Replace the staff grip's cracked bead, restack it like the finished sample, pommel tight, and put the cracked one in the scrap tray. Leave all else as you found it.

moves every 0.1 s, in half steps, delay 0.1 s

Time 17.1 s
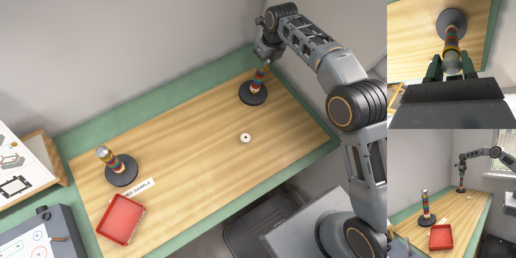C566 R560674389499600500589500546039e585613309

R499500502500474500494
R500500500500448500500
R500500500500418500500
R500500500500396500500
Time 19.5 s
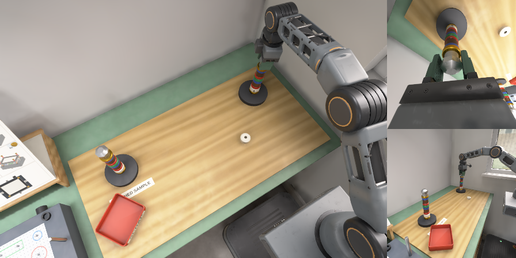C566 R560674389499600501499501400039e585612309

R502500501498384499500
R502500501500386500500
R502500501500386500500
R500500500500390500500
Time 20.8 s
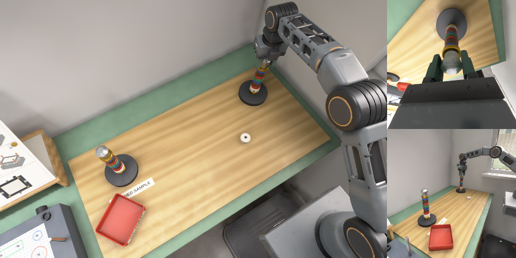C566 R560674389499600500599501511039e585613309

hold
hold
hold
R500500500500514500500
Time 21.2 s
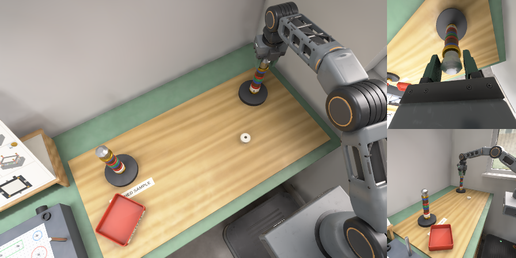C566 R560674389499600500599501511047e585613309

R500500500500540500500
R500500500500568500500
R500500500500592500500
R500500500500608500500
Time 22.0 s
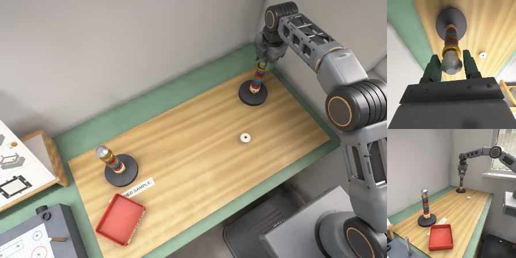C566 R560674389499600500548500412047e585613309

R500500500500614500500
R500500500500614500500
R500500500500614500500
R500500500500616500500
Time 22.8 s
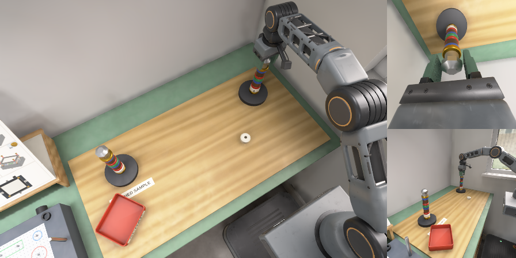C566 R560674389500600501407500462047e585613309

R500500500500614500500
R500500500500614500500
R500500500500612500500
R500500500500612500500
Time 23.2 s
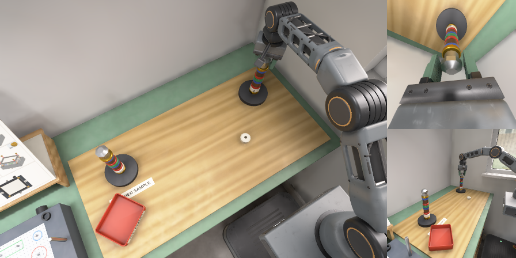C566 R560674389500600501410499544047e585613309

R500500500500614500500
R500500500500614500500
R500500500500614500500
R500500500500614500500
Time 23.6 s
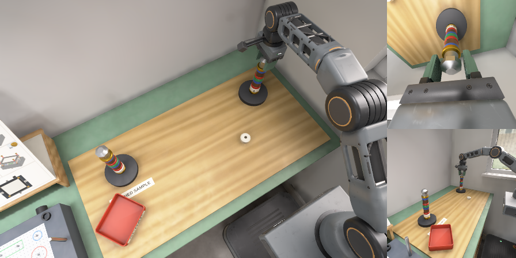C566 R560674389500600500462499592047e585613309

R500500500500614500500
R500500500500616500500
R500500500500614500500
R500500500500602500500
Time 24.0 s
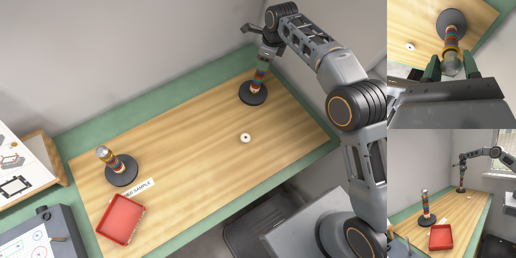C566 R560674389499600500553500585047e585613309

R500500500500584500500
R500500500500554500500
R500500500500524500500
R500500500500506500500
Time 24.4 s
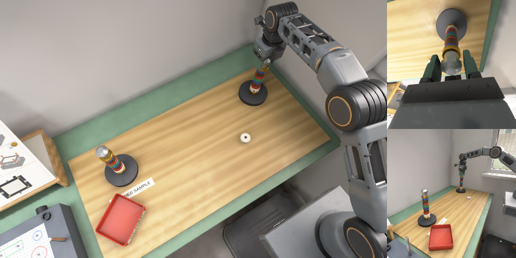C566 R560674389499600500587501549047e585613309

hold
R500500500500500500488
hold
hold
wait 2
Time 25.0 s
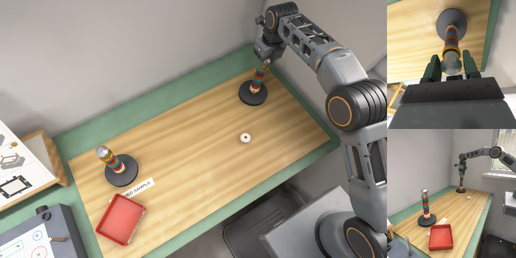C566 R560674389499600500589501546041e585613309

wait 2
R500498500500500500493
R500498500500486500504
R500498500500460500500
R500498500500432500500
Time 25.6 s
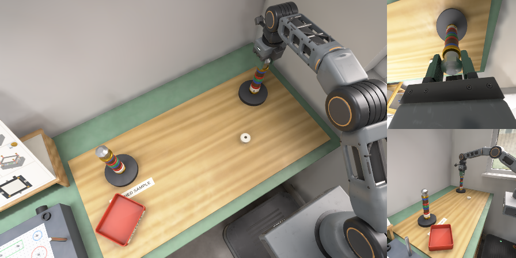C566 R560674389499600500587501549039e585613309

R500498500500406500500
R500498500500392500500
R502498501500388500500
R502498501500386500500
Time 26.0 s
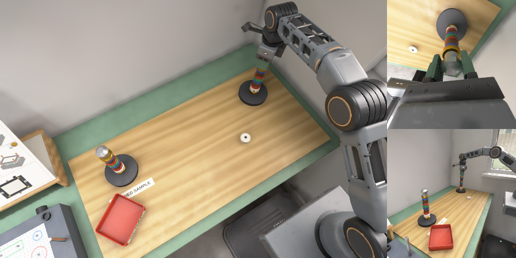C566 R560674389499600500541500591039e585613309

R502498501500386500500
R502498501500384500500
R502498501500386500500
R502498501500386500500
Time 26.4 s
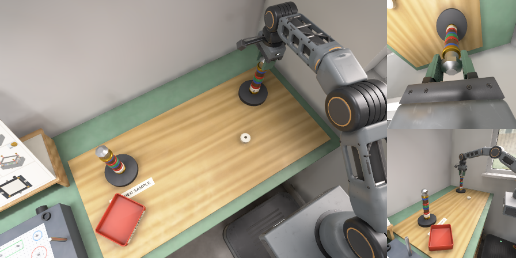C566 R560674389500600500460500591039e585613309

R502498501499386502500
R500498500499388502500
R500498500499386502500
R499498502499386502500
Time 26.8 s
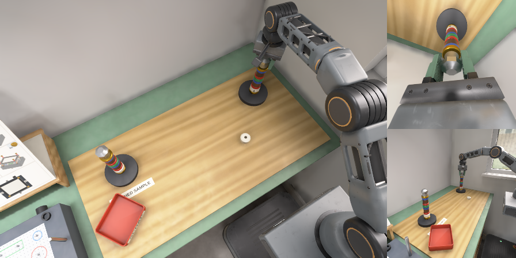C566 R560674389500600500405500532039e585613309

R499498502499384502500
R499498502499386502500
R500498500499386502500
R500498500499386502500
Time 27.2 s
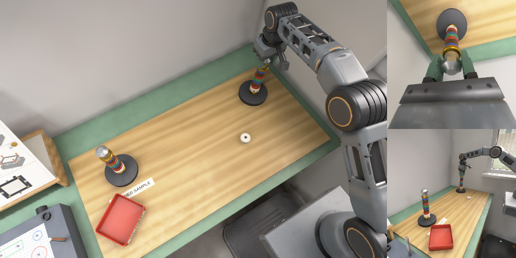C566 R560674389500600501409500460039e585613309

R500498500499386502500
R500498500497386501500
R500498500498386499500
R500498500498386499500
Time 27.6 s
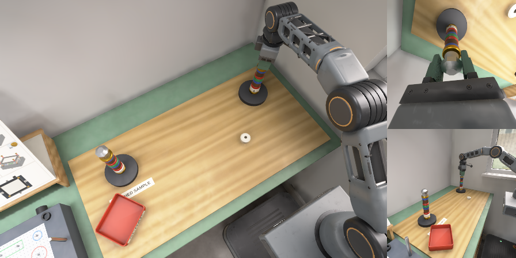C566 R560674389500600501468501405039e585612309

R500498500498386499500
R500496500498386499500
R500496500498386499500
R500494500498386499500
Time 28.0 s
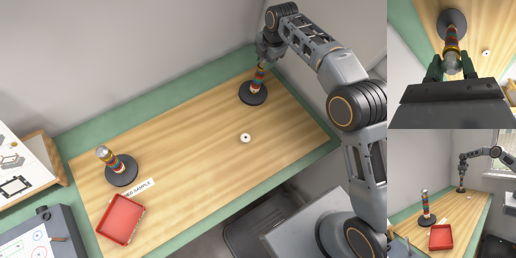C566 R560674389499600501558501419039e585612309

R500494500498386499500
R500494500500396500500
R500494500500416500500
R500492500500444500500
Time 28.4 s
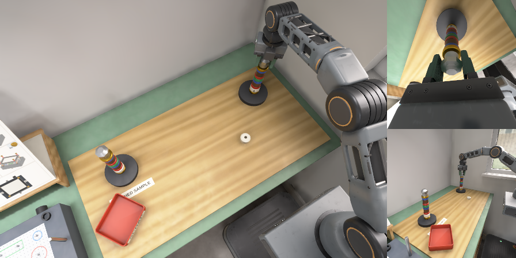C566 R560674389499600501597501478039e585612309

R500494500500476500500
hold
hold
R500496500500500500510
R500498500500504500508
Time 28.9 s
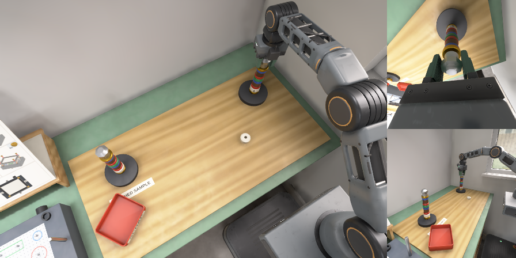C566 R560674389499600500599501511039e585613309

R500498500500526500500
R500500500500554500500
R501500498498582499500
R501502498498602499500
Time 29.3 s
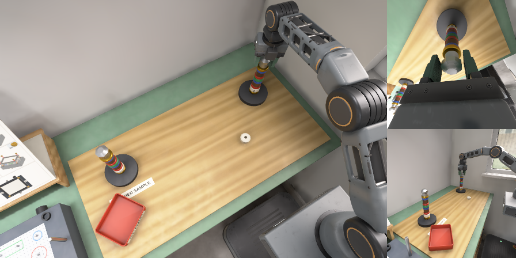C566 R560673389499600501599501484047e585612309

R500502500500612500500
R500502500500614500500
R500500500498614499500
R500500500498614499500
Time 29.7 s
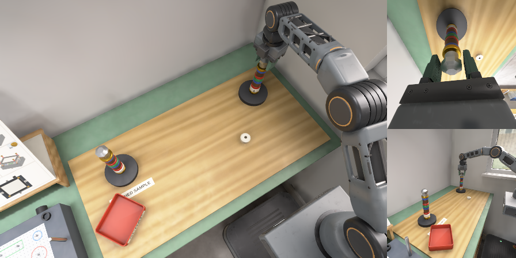C566 R560674389499600501564501424047e585612309

R500500500501614498500
R501500498501614498500
R500500500500614500500
R500500500500614500500
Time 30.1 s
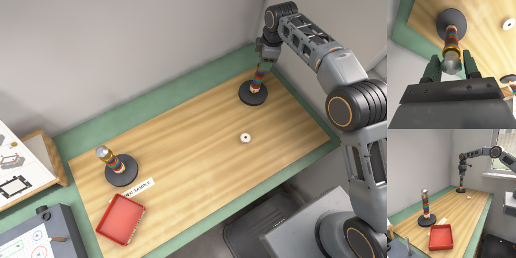C566 R560674389500600501476501403047e585613309

R500500500500614500500
R500500500500614500500
R500500500500614500500
R500500500500614500500
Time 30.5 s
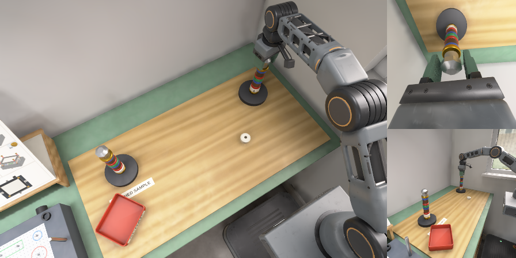C566 R560674389500600501412500452047e585613309

R500500500500614500500
R500500500500614500500
R500500500500616500500
R500500500500614500500
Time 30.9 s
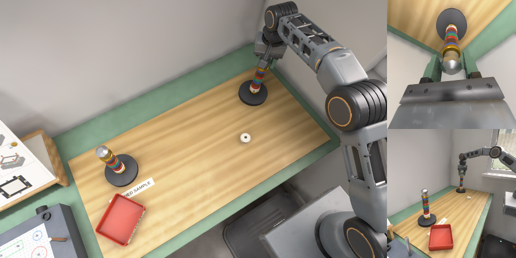C566 R560674389500600500406500534047e585613309

R500500500500614500500
R500500500500614500500
R500500500500614500500
R500498500500614500500
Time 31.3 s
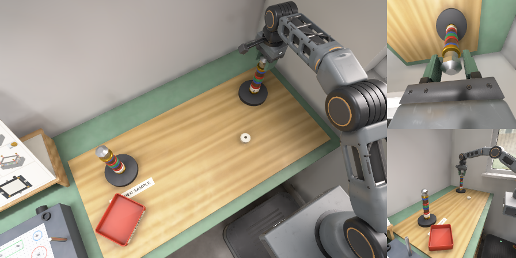C566 R560674389500600500462500593047e585613309

R500500500500614500500
R500500500500614500500
R500500500500614500500
R500500500500610500500
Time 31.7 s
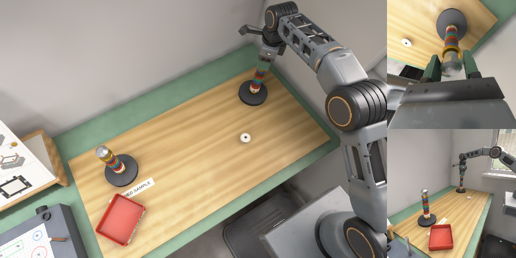C566 R560674389499600500543500590047e585613309

R500500500500594500500
R500500500500572500500
R500498500500540500500
hold
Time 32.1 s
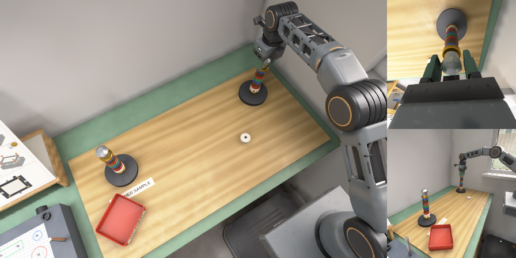C566 R560674389499600500588501548047e585613309

R500500500
R500500500500500500488
hold
hold
hold
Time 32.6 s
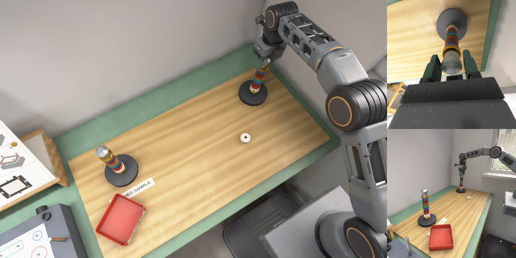C566 R560673389499600500589501546047e585613309

hold
hold
R500500500500496500500
R500500500500474500493
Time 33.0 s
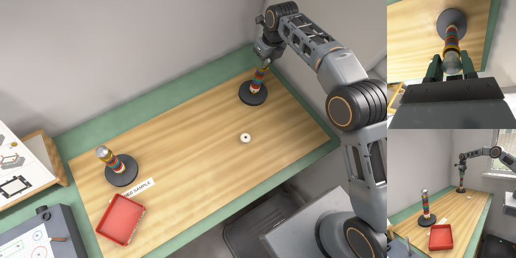C566 R560673389499600500589501546039e585613309

R500500500500446500504
R500500500500418500500
R500500500500398500500
R502500501500388500500
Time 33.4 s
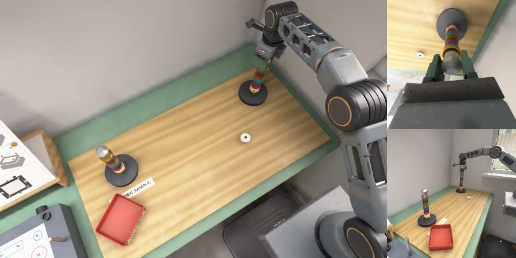C566 R560673389499600500559500581039e585613309

R502500501500386500500
R502500501500386500500
R502500501500386500500
R502500501500384500500
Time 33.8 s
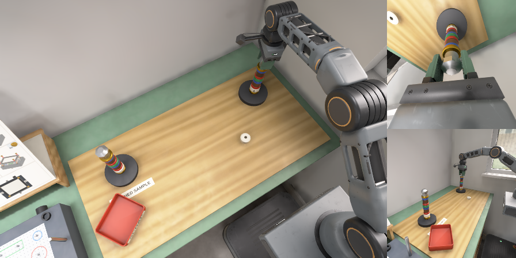C566 R560673389500600500491500600039e585613309

R502500501500386500500
R502500501500388500500
R500500500499388502500
R500500500499386502500
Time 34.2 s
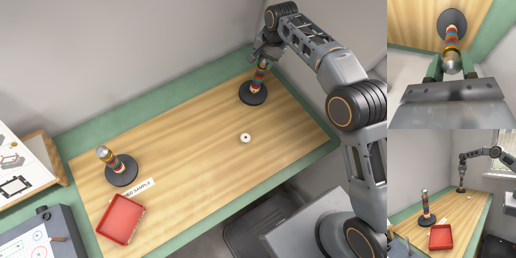C566 R560673389500600500414500550039e585613309

R499500502499386502500
R499500502499386502500
R499500502499386502500
R499500502499386502500
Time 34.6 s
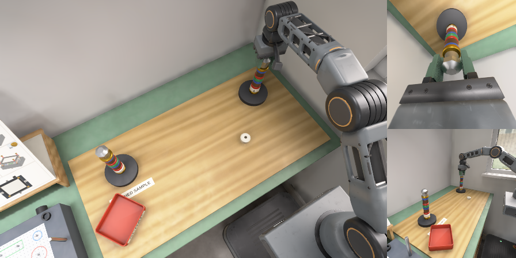C566 R560673389500600501402500480039e585613309

R499500502499386502500
R499500502499384502500
R500500500499386502500
R500500500497386501500
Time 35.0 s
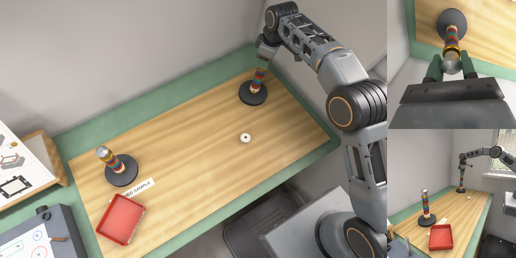C566 R560673389500600501449501414039e585612309

R500500500497386501500
R500500500497386501500
R500498500498384499500
R500498500498388499500
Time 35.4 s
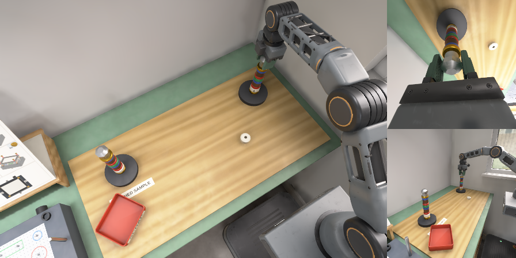C566 R560673389499600501540501408039e585612309

R500496500498386499500
R500496500498386499500
R500496500498388499500
R500496500498406499500
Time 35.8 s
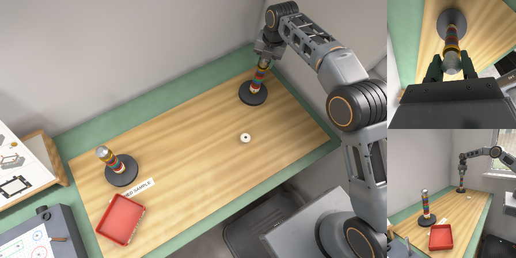C566 R560673389499600501595501468039e585612309

R500494500500430500500
R501494498500460500500
hold
hold
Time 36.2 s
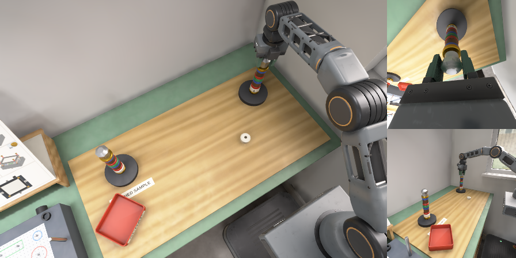C566 R560673389499600501599501511039e585612309

hold
R500498500500500500510
R500500500500504500508
R500500500498526499500
R500500500498554499500
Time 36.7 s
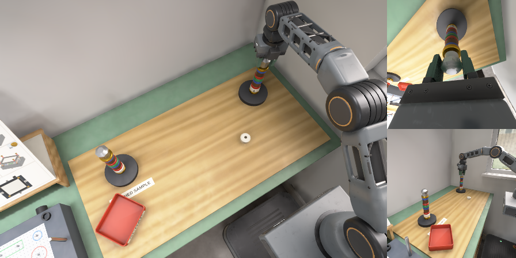C566 R560673389499600501599501510039e585612309

R501500498500584500500
R501502498501602498500
R500502500501612498500
R500502500500614500500
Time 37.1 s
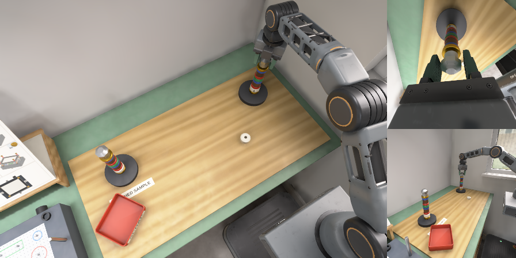C566 R560673389500600501585501447047e585612309

R500500500500614500500
R500498500500614500500
R500500500500614500500
R500502500500614500500
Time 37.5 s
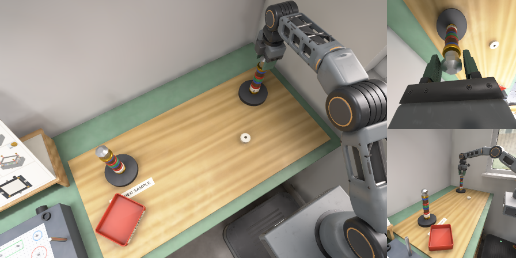C566 R560673389500600501517501402047e585612309

R500500500500614500500
R500500500500614500500
R500500500500614500500
R500500500500614500500
